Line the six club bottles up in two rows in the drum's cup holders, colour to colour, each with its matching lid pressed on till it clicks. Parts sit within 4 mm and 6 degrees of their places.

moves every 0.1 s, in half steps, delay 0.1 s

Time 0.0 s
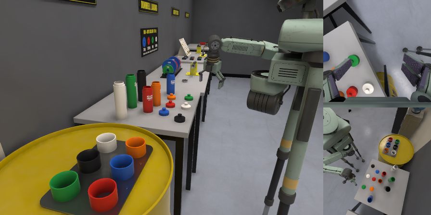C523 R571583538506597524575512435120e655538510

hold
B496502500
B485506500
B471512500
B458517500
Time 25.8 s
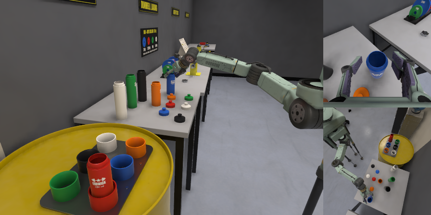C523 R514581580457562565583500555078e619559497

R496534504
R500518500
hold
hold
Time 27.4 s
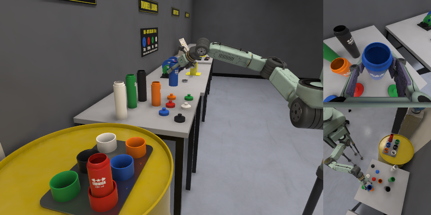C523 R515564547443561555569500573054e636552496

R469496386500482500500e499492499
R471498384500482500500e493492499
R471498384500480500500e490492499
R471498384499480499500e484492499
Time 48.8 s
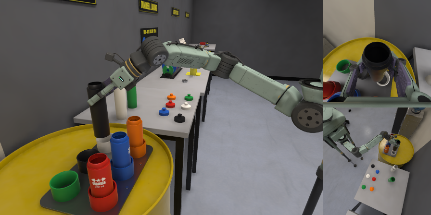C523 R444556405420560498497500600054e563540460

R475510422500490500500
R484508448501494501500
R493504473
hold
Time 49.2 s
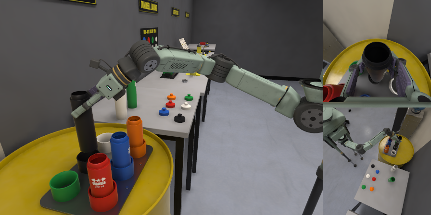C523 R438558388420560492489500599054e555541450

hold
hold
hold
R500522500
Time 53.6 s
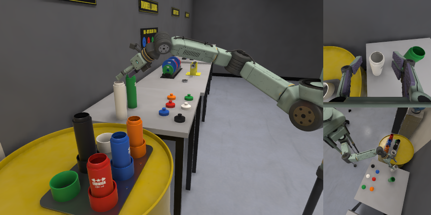C523 R455556482427561530539500592078e585541481

R462568516e476532496
R469572512e482532499
R479566507501500501462e492530503
R490552504
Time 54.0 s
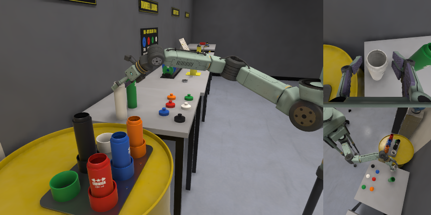C523 R448570484427561530538500592078e581548481

R497534503500500500500
R500516500
R500506500
hold
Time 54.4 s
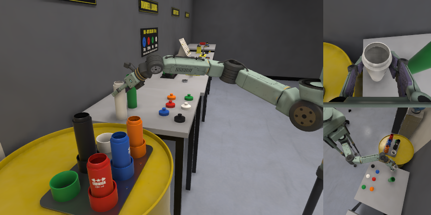C523 R447576485427561531539500592060e580551481

hold
hold
hold
R500484486
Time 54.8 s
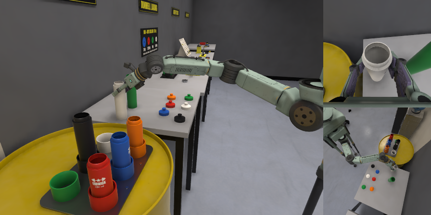C523 R447576485427561531538500592054e580552481

R500466469500498500500
R498446448500494500500
R498438431500488500500
R499438415500484500500
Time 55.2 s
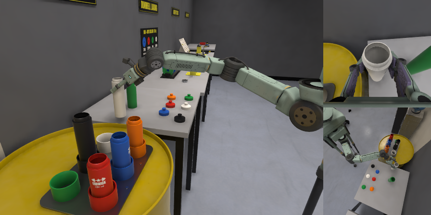C523 R447570479426561529537500593054e579549480

R501448408500484500500e490470482
R499460404500484500500e489472480
R498470397500484500500e483478478
R496480395500484500500e480486478
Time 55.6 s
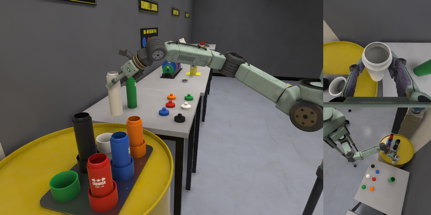C523 R447558457423561520525500597054e577542476

R498488397500484500500e480490478
R498494397500484500500e477494478
R498498394500482500500e474496475
R496504398500484500500e474498475
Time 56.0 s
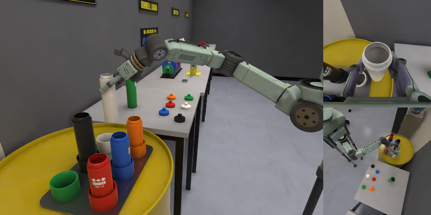C523 R446556435421561511513499599054e572540471

R496508404499484501500e474500475
R498510428
R498510451499494499500
R498504473
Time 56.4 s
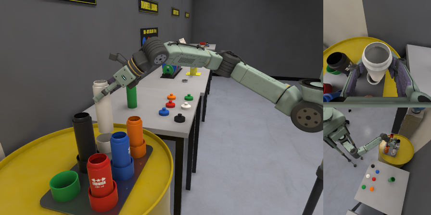C523 R446557418420560504505500600054e567540466

R500502492
hold
hold
R501522501
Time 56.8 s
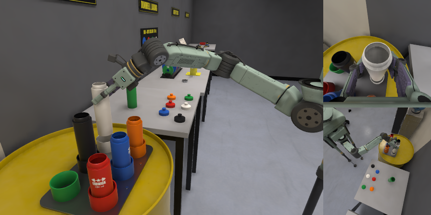C523 R446558415421561503503500600054e566540465

R501546501
R500566503
R499568501
R500554500e500518508
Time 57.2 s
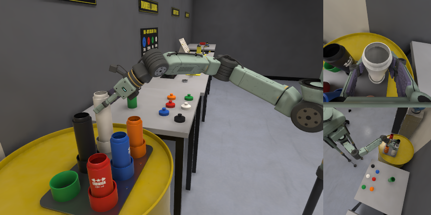C523 R446568415421561503503500600054e566544467

R501536499
R501516501
hold
hold
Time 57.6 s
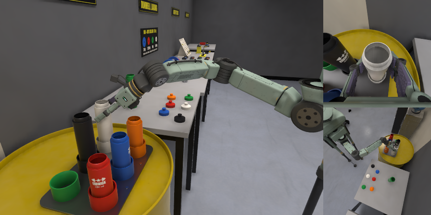C523 R446575415421561502503500600054e566547468

R500502500
R500502500500500500510
hold
hold
hold
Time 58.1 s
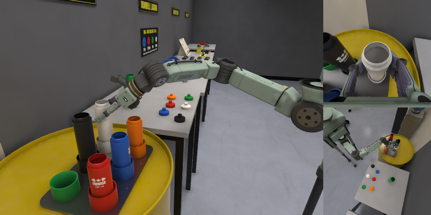C523 R446575415421561502503500600059e566547468

R503498500500500500513
R521494501
R544486507500502500500
R562476525500508500500
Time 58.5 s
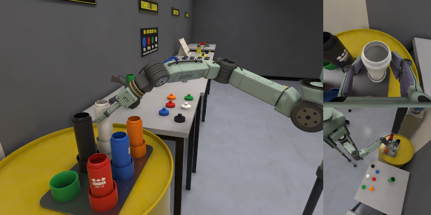C523 R446575415421561502503500600071e567547469

R570472546500512500500
R563472573500516500500e564474540
R545474592500516500500
R526476602500516500500
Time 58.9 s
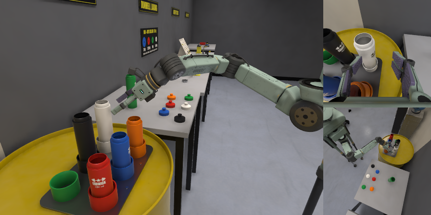C523 R460570422421560507509500600078e578543477

R515480605500516500500
R507482610500516500500e538494521
R504482610500516500500
R502482609501518501500
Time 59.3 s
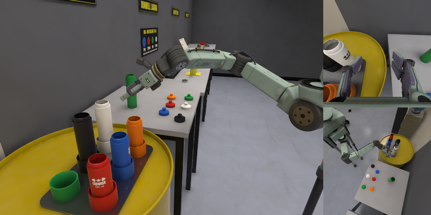C523 R465565443422560517521500598077e588542483

R501484605501516501500
R499484609500516500500
R499484609500516500500e514498506
R498484610501518501500e511494503
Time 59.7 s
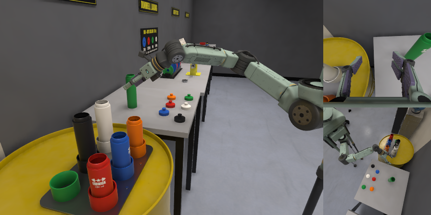C523 R465561469425560527534500594077e594542486

R497482606501516501500
R497482609501516501500
R498486607501516501500
R498486605501516501500
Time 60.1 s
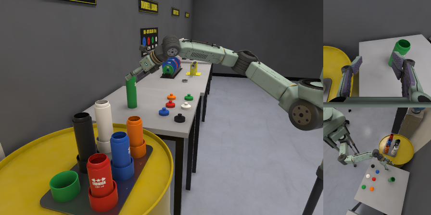C523 R464558493428560536545500590077e595542487

R497486595501516501500e487496493
R496488575501512501500
R498490551
R499496527500502500500
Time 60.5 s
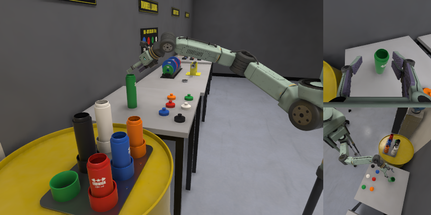C523 R464555513432559543554500584077e593543486

R500498508
hold
hold
R489514506
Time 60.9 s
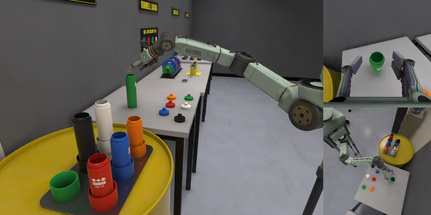C523 R464554516432559544554500584078e592543486

R479532513
R469554520
R468568521
R472572517
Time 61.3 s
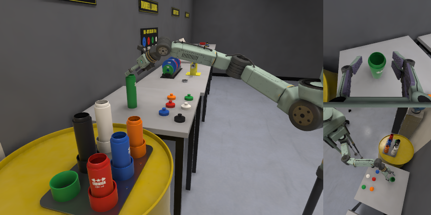C523 R459562520432559544554500584078e589547485

R480568511501500501462e487526502
R490548507e497518503
R497532503500500500500
R500518500
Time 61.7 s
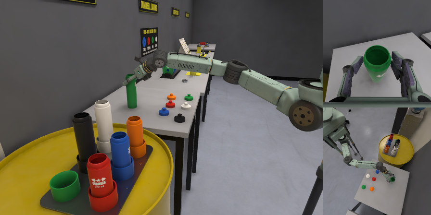C523 R455575522432559544554500584070e586553485

hold
hold
hold
hold
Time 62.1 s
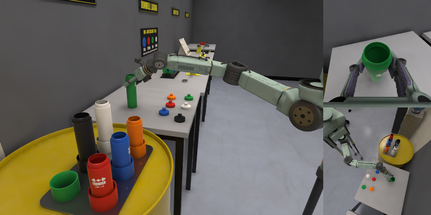C523 R455576522432559544555500584054e586554486

hold
R494484483
R486466463500498500500
R475450439500492500500
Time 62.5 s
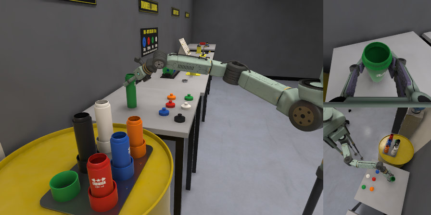C523 R454574520432559544554500584054e585554485

R471444424500488500500
R467444411500486500500e474468475
R465450407500484500500e473470473
R465456404500484500500e471476472
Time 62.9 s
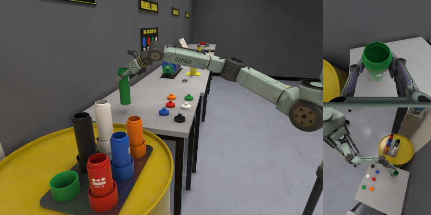C523 R448563503429559538547500588053e581548481

R464462400500484500500e469482469
R465470398500484500500e469484469
R465476396500484500500e467488468
R465482396501484501500e467492468
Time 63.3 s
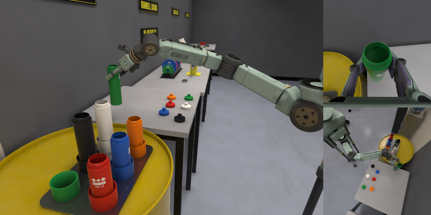C523 R441556481425559529536500593053e574544474

R465488393500484500500e466494464
R467494394500484500500e466496464
R465496390499484501500e463498461
R465498393499484501500e463500458
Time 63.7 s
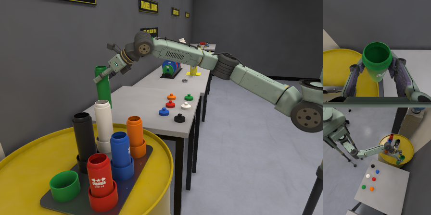C523 R433553459422559520525500597053e567543467

R467498394500484500500e464498454
R467496394500484500500
R467496394500486500500
R467498394500486500500
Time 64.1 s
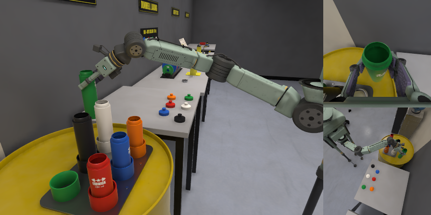C523 R426553436420559511514500599053e559542456

R467498391501484501500
R469496394500484503500
R472496394499484501500e470500431
R478500391500484500500e474498430
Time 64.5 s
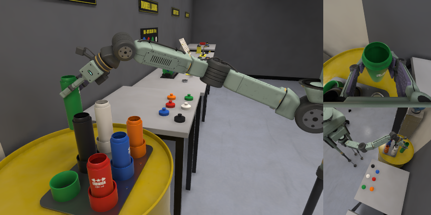C523 R419552413419559502502500600053e551544442

R485500387500484500500e478500431
R496504390500486500500e484502445
R505506390500486500500e490506456
R518510394500486503500e491506477
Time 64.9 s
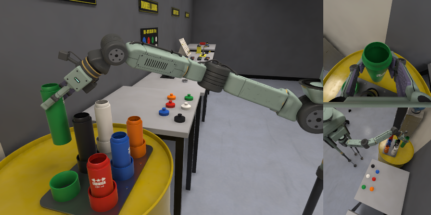C523 R417553389420559493491500600053e546544428

R530514392499484501500e497504492
R544518403500484500500e501500507
R552518413500484500500e503498514
R548516435500488500500
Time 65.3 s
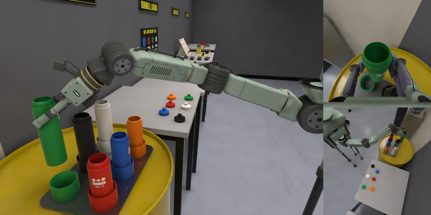C523 R424556367420558484480500598053e545545425

R536512457
R520506480
hold
R500500500
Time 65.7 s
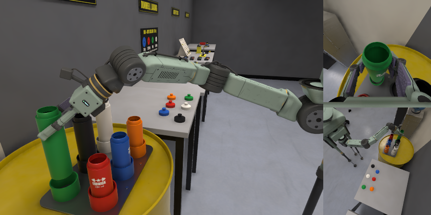C523 R431558359421558481477500597053e546545428

hold
R500502500
R500522500
R500546500
R500566500
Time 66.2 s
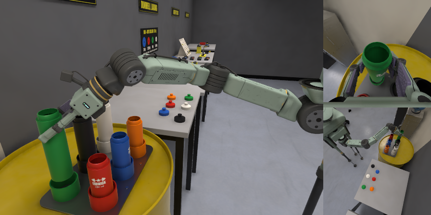C523 R431561359421558481476500597053e545545428

R500570500
R500556500
R500536500500498497500
R501516501
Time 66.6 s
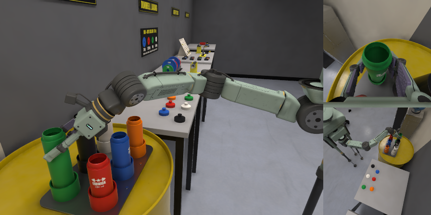C523 R431573359421558481476500597053e545552431

R501504501500500500500
R500502500
hold
R500502500500500500510
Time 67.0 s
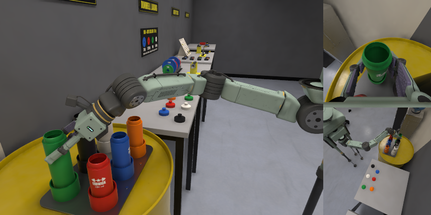C523 R431575359422559481476500597053e544553432

hold
hold
hold
R499496499500500500514
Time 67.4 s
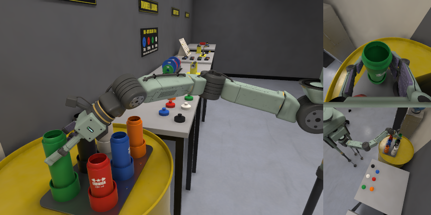C523 R431575359421559481476500597064e544553432

R489478494e497484480
R477454492500502500500
R470426496500508500500
R473412507501514499500
